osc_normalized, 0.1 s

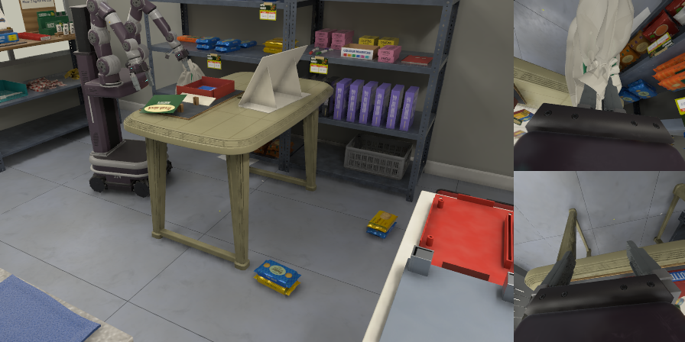R 300 -258 769, 30 -9 -95, 30 95 0, 94. L 384 222 765, 47 5 -88, -10 100 0, 15. Base. Camera 1357 -2338 1370, -18 88 -45, 98 20 1

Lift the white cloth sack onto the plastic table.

[0.001, 0.000, 0.052, 0.000, 0.000, 0.000, -1.00, 0.001, -0.001, 0.048, 0.000, 0.000, 0.000, 0.81, 0.000, 0.000, 0.000]
